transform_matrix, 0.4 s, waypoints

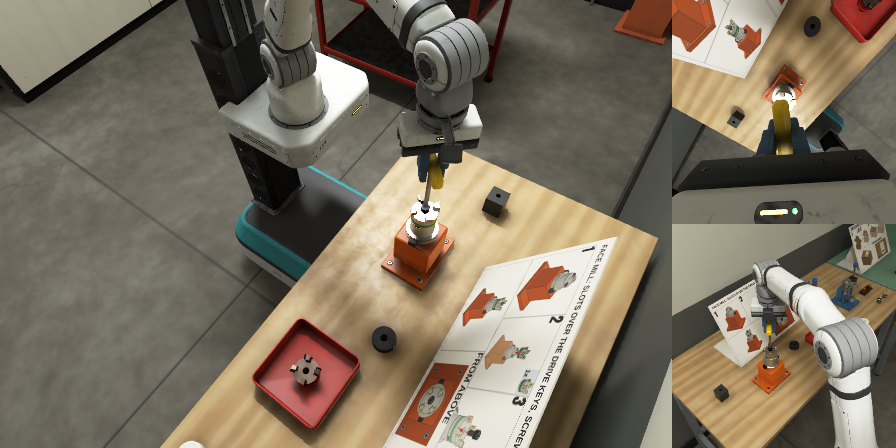R 556 -196 285, 0 0 -100, -74 -67 0, 17. Base. Camera 743 -632 864, -37 39 -84, 80 60 -8
matrix: 0.673 -0.739 -0.004 0.556 -0.739 -0.673 0.001 -0.196 -0.003 0.002 -1.000 0.285; gripper: 0.017
base: 0.000 0.000 0.000

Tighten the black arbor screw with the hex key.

matrix: 0.702 -0.712 -0.004 0.556 -0.712 -0.702 0.002 -0.196 -0.005 0.001 -1.000 0.279; gripper: 0.000
